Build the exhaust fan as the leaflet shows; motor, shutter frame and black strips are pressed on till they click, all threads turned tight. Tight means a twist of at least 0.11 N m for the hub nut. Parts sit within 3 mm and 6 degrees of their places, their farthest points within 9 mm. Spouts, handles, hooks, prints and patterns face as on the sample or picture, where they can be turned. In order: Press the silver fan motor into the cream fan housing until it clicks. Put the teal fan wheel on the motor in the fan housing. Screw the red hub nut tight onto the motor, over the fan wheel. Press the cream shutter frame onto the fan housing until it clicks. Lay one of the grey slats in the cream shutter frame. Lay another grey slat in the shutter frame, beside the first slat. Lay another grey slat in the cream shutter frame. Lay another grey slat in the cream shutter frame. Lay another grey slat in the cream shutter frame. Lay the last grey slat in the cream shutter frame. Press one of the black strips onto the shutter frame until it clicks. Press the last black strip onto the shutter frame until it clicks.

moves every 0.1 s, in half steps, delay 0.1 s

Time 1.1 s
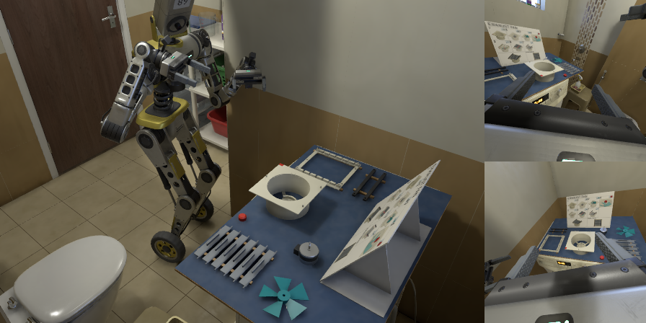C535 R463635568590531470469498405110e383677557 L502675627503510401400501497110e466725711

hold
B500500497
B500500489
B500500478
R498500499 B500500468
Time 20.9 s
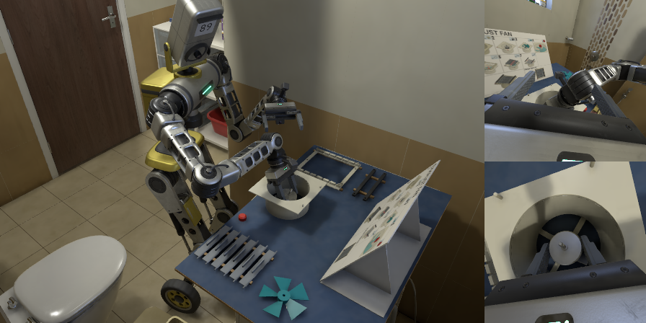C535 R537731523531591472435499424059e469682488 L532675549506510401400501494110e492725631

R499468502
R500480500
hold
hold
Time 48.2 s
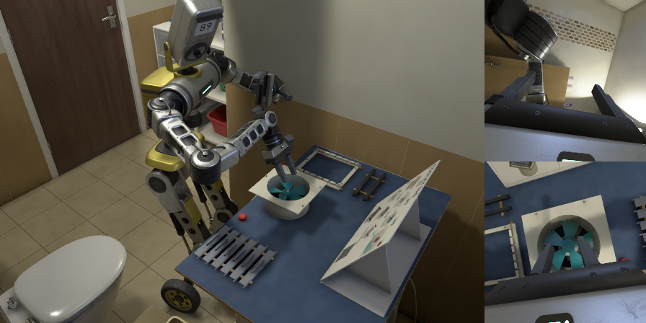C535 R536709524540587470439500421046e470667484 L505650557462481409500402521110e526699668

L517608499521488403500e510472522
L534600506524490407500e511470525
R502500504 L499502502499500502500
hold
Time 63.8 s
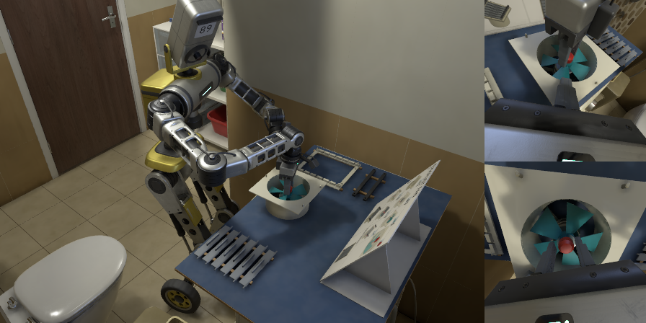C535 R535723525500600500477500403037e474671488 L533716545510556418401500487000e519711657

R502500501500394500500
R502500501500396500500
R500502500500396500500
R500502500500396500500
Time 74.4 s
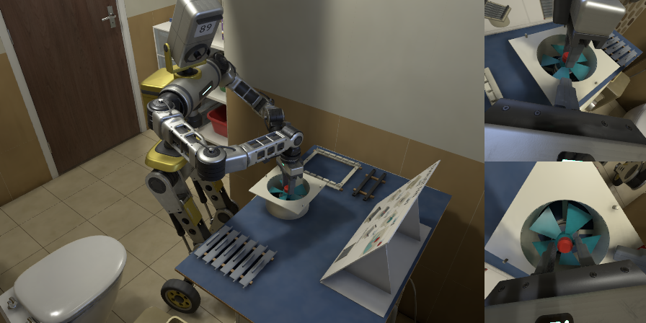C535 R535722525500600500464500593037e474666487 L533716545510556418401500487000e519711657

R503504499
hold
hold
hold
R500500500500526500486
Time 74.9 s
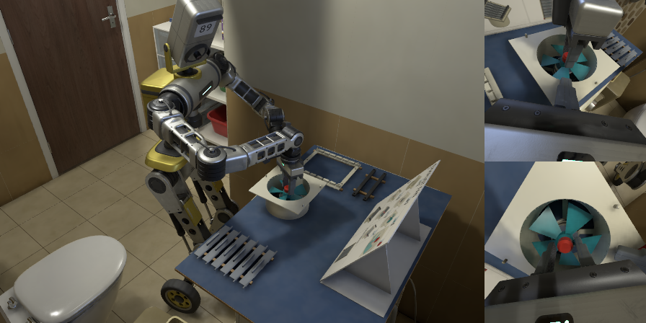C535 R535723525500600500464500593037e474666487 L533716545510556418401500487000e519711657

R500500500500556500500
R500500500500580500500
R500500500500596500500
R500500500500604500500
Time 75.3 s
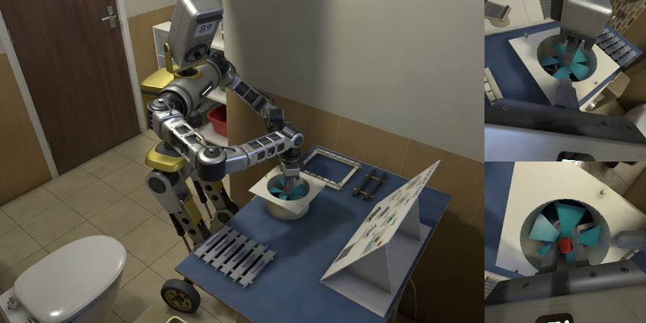C535 R535723525500600500491500600027e474666487 L533716545510556418401500487000e519711657

R500500500500606500500
R500500500500606500500e503500502
R500500500500604500500
R500500500500604500500
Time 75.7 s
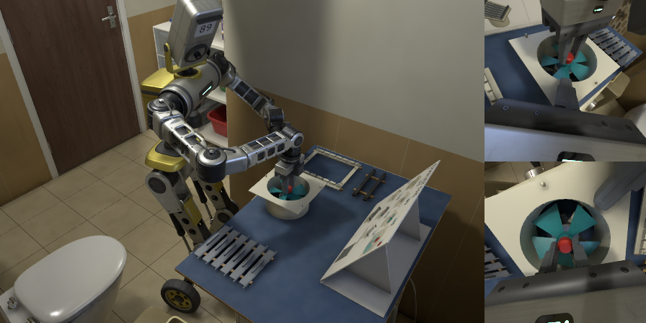C535 R535723525500600500571500570027e474667487 L533716545510556418401500487000e519711657

R500500500500606500500
R500500500500606500500
R500500500500604500500
R500500500500604500500
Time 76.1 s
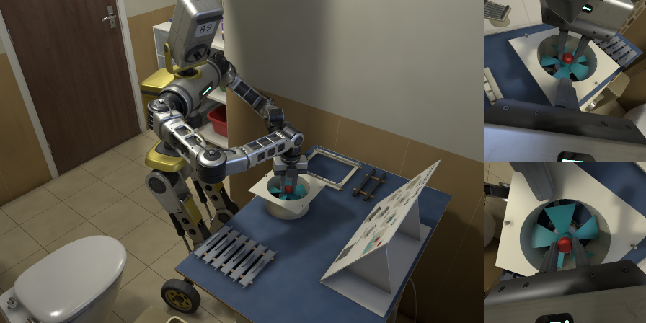C535 R535723525500600500600500499027e474668487 L533716545510556418401500487000e519711657

R500500500500606500500
R500500500500606500500
R500500500500604500500
R500500500500604500500e500500500
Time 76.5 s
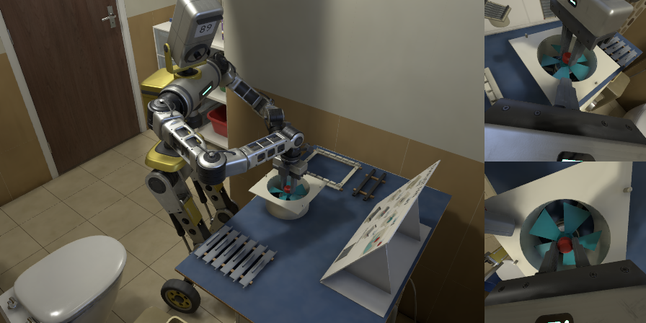C535 R535723525500600500569500428027e474670487 L533716545510556418401500487000e519711657

R500500500500606500500
R500500500500606500500
R500500500498606499500
R500500500498604499500
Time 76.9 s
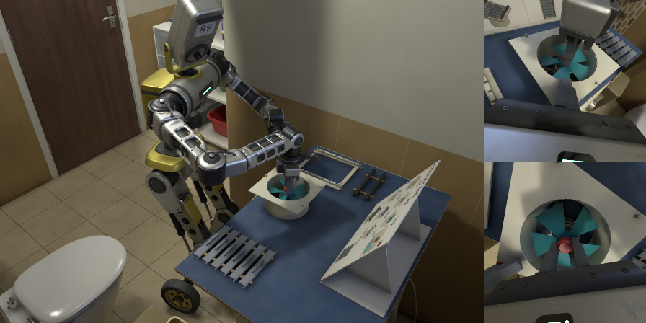C535 R535723525500600500498500400027e474670487 L533716545510556418401500487000e519711657

R500500500500604500500
R500500500500606500500
R500500500500606500500
R500500500500604500500
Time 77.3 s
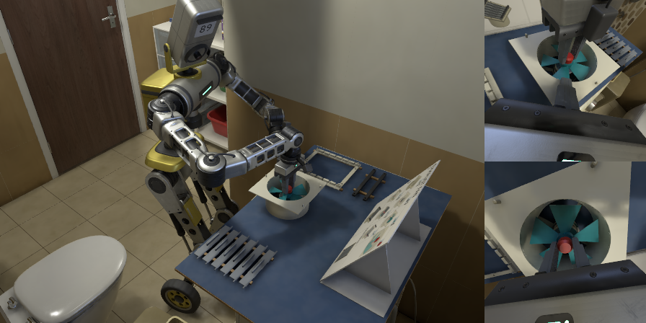C535 R535723525500600500427500432027e473672488 L533716545510556418401500487000e519711657

R500500500500604500500
R500500500500606500500e502502501
R500500500500606500500
R500500500500604500500
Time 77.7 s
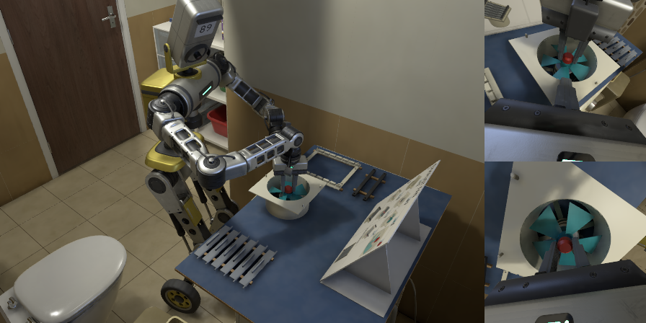C535 R535723525500600500400500504027e473674488 L533716545510556418401500487000e519711657

R500500500500598500500
R500498500500562500500
hold
hold
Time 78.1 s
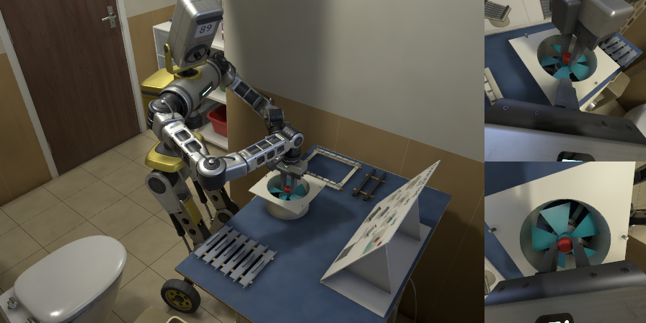C535 R535723525500600500422500562027e473675488 L533716545510556418401500487000e519711657

R500498500500500500500
R500498500500496500510
R500498500500474500500
R500500500500448500500
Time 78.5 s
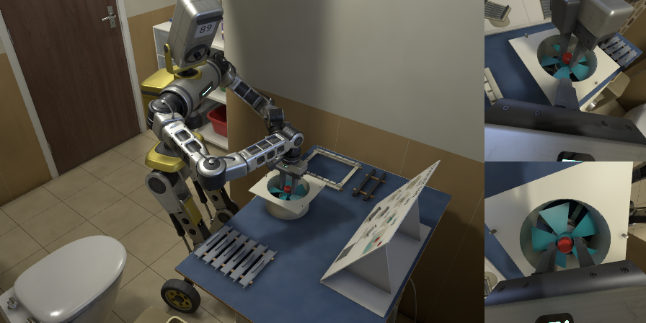C535 R535723525500600500422500562037e473675488 L533716545510556418401500487000e519711657

R500502500500422500500
R501502498500404500500
R503500499500396500500
R502500501500394500500
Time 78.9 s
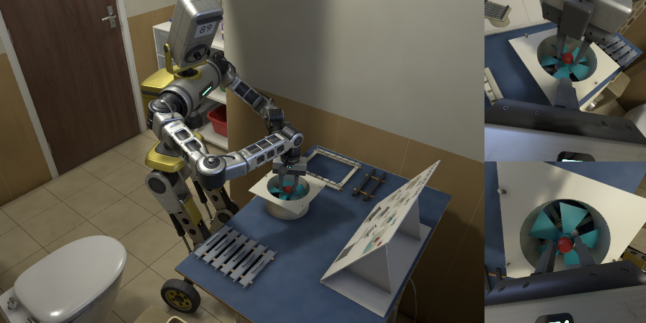C535 R535723525500600500400500505037e473674488 L533716545510556418401500487000e519711657

R500500500500396500500
R501502498500396500500
R501502498499394502500
R500500500499394502500
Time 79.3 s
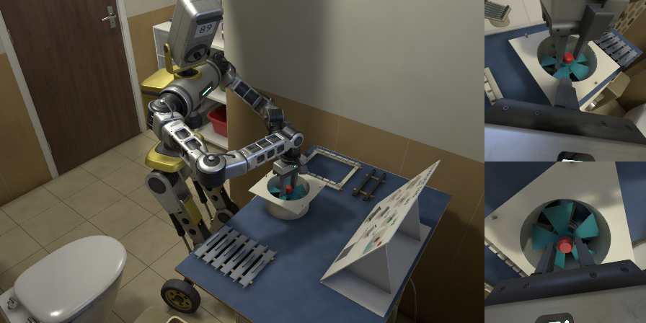C535 R535723525500600500426500432037e473672488 L533716545510556418401500487000e519711657

R500500500500396500500
R500500500502396501500
R500500500502396501500
R502500501500396500500
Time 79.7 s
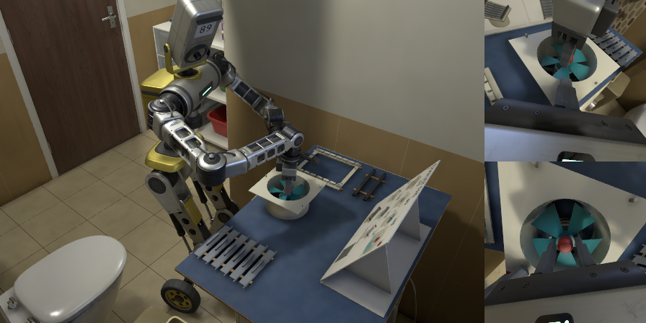C535 R535723525500600500486500401037e474671488 L533716545510556418401500487000e519711657

R501500498500394500500
R501500498500394500500
R501502498500396500500
R500502500500396500500
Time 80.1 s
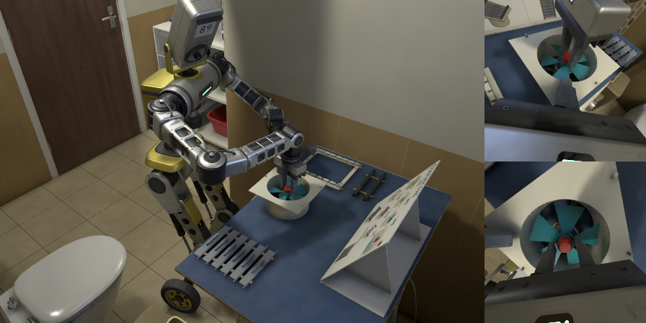C535 R535723525500600499569500427037e474670487 L533716545510556418401500487000e519711657

R500500500500396500500
R500500500500396500500
R500500500500394500500
R501500498499394502500
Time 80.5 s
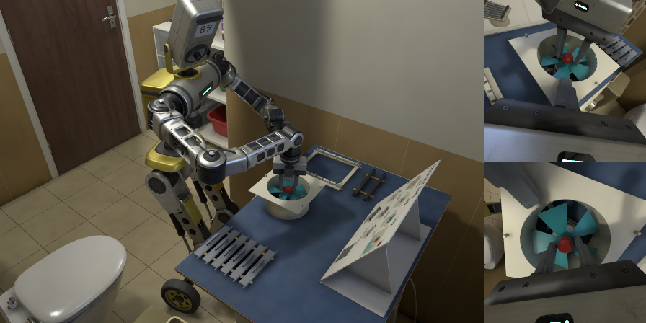C535 R535723525500600500600500497037e474669487 L533716545510556418401500487000e519711657

R501500498499396502500
R502502501502396501500
R500502500502394501500
R500500500500394500500e499486497
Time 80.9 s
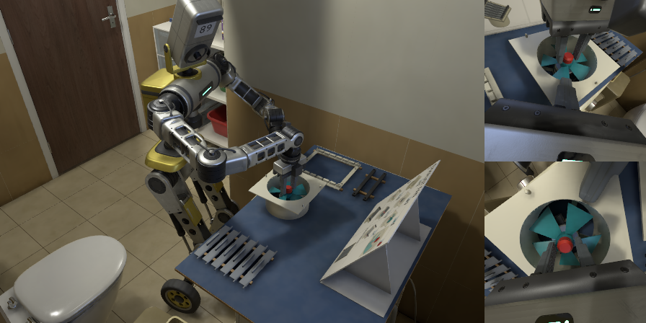C535 R535723525500600500572500569037e474668487 L533716545510556418401500487000e519711657

R500500500500396500500
R501500498500396500500
R501500498500396500500
R502500501500402500500
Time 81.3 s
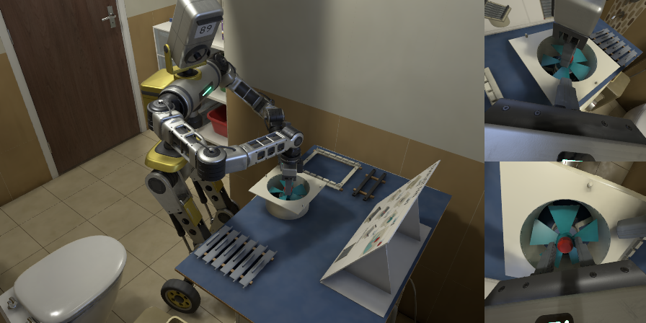C535 R535723525500600500511500599037e474666487 L533716545510556418401500487000e520712657

R502500501499438502500
hold
hold
R500502500500500500500
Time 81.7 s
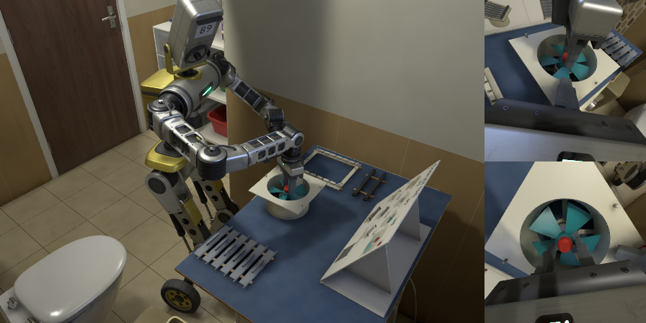C535 R535723525500600500465500594037e474665487 L533716545510556418401500487000e520712657

hold
R500502500500504500486
R501500498500528500500
R500500500500554500500
R500500500500578500500
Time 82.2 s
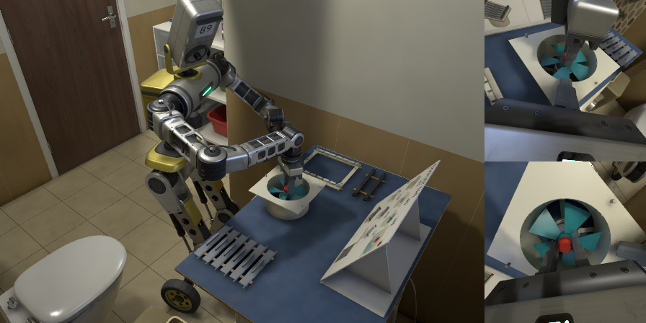C535 R535723525500600499479500598027e474665487 L533716545510556418401500487000e520712657

R500500500501596498495
R500500500500604500500
R500500500500604500500
R500500500500604500500
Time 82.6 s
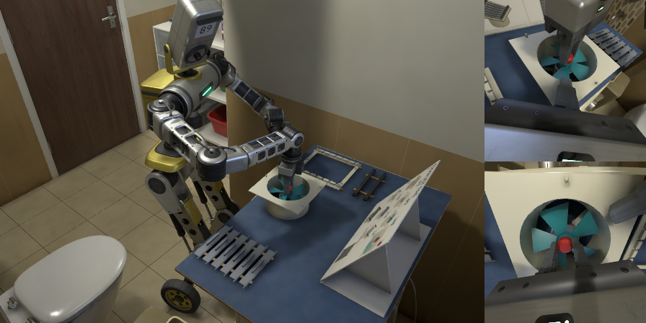C535 R535723525500600500548501588027e474666487 L533716545510556418401500487000e520712657

R500500500500604500500
R500500500500606500500
R500500500500606500500
R500500500500604500500
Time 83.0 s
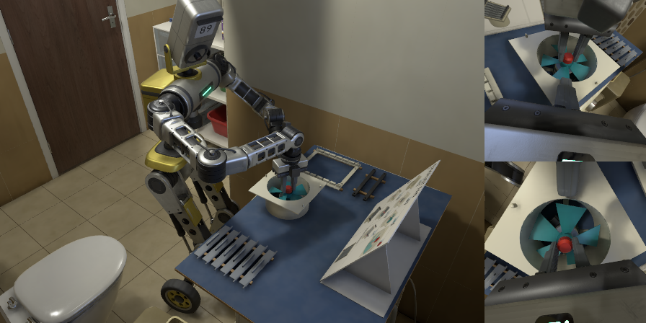C535 R535723525500600500596500528027e474668487 L533716545510556418401500487000e520712657

R500500500500604500500
R502500501498606499500
R502500501498606499500
R502500501500604500500
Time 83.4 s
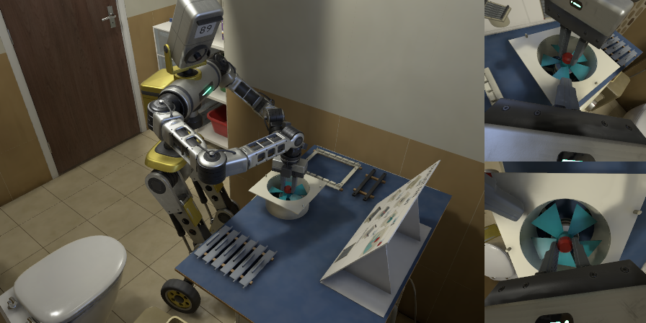C535 R535723525500600500587500451027e474669487 L533716545510556418401500487000e520712657

R502500501501604498500e498498499
R502500501499604497500
R502500501498606499500
R502500501500606500500
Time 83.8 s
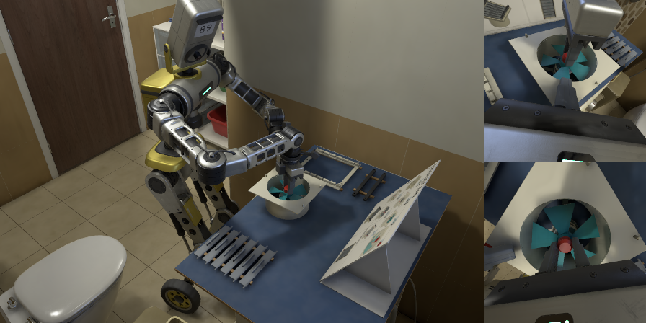C535 R535723525500600500536500407027e474669487 L533716545510556418401500487000e519711657

R502500501500604500500
R502502501498604499500
R502502501498606499500
R502502501500606500500
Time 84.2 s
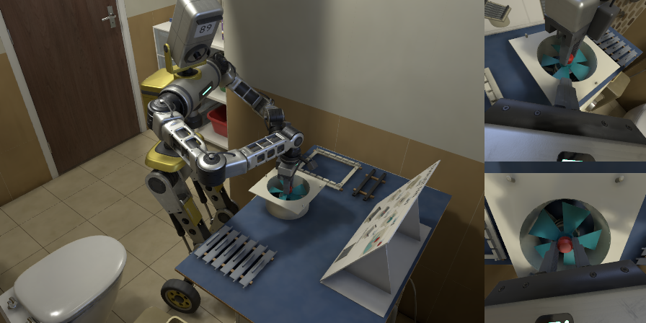C535 R535723525500600500450500413027e474671488 L533716545510556418401500487000e519711657

R500502500500604500500
R500502500500604500500
R500502500500604500500
R500502500500604500500
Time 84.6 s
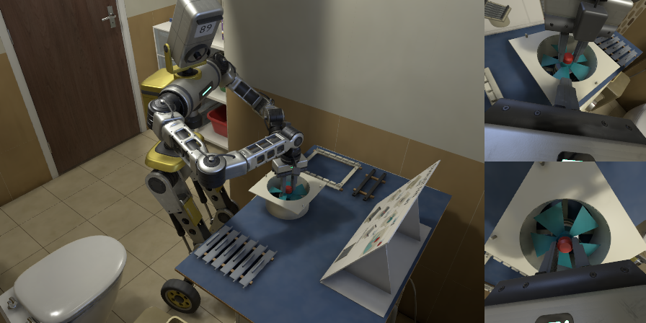C535 R535723525500600500403500474027e473673488 L533716545510556418401500487000e519711657

R500502500500606500500
R500502500500606500500
R500502500500598500500
R500502500500560500500
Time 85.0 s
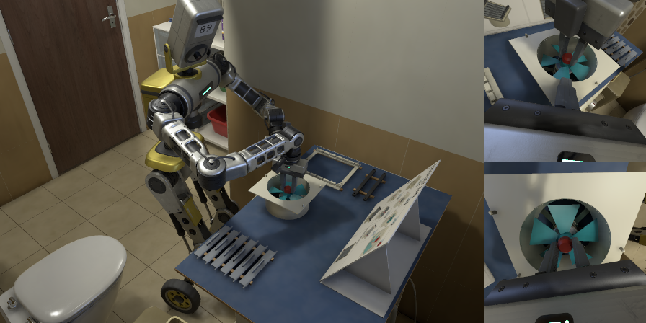C535 R535723525500600500409500542027e473675488 L533716545510556418401500487000e519711657

R500502500500522500500
hold
hold
R500502500500472500510
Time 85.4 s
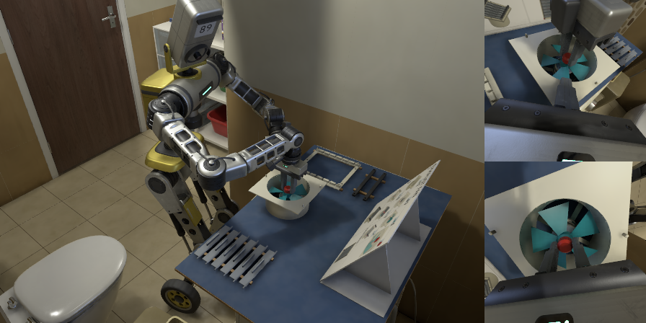C535 R535723525500600500424500565027e473676489 L533716545510556418401500487000e519711657

R500502500500444500500
R501500498500420500500
R501498498500404500500
R501500498500398500500e500484496
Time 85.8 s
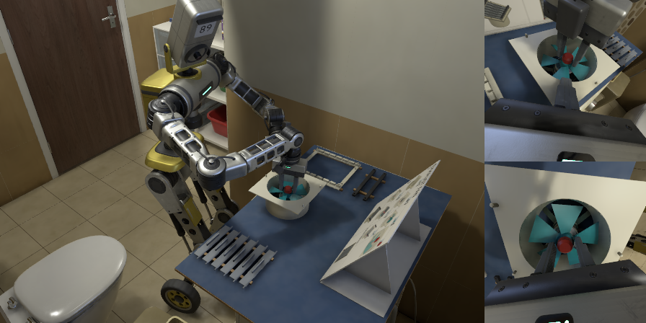C535 R535723525500600500403500524037e473675488 L533716545510556418401500487000e519711657

R502502501500396500500
R502500501500394500500
R500500500500394500500
R501500498500396500500
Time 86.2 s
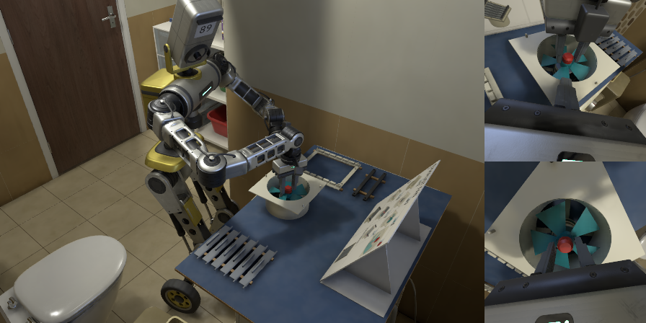C535 R535723525500600500415500448037e474672488 L533716545510556418401500487000e519711657

R501500498500396500500
R500500500500396500500
R500500500500396500500
R501500498500394500500
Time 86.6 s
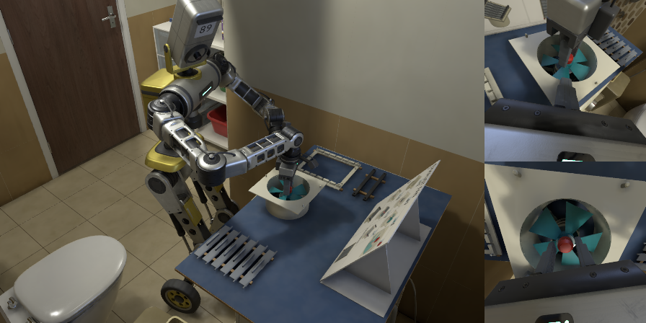C535 R535723525500600500477500403037e474671487 L533716545510556418401500487000e519711657

R501502498500394500500
R500502500500396500500
R500500500499396502500
R500500500499394502500
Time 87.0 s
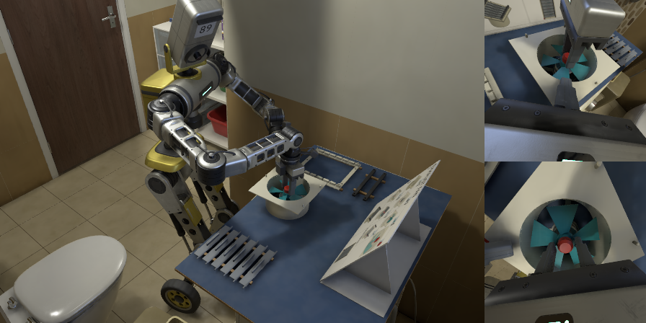C535 R535723525500600500553499415037e474670487 L533716545510556418401500487000e519711657

R502500501502394501500
R501500498502396501500
R501500498500396500500
R500502500500396500500
